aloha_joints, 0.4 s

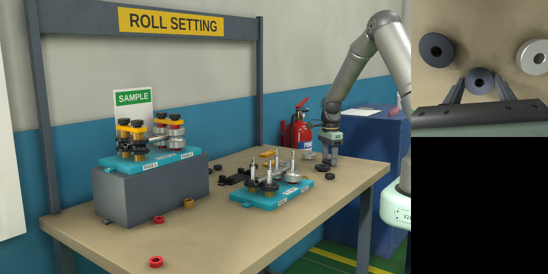R joints 131 35 7 109 -7 37 -81, -238 -402 870, 0 0 -100, -61 -80 0, 58. Torso joints 519. Base. Camera 1135 193 1272, -72 -66 -20, -67 74 -3
[2.279, 0.605, 0.130, 1.906, -0.128, 0.642, -1.419, 0.52, 0.519, 0.000, 0.000, 0.000]

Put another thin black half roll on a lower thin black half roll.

[2.194, 0.452, 0.125, 1.953, -0.086, 0.744, -1.290, 0.43, 0.519, 0.000, 0.000, 0.000]
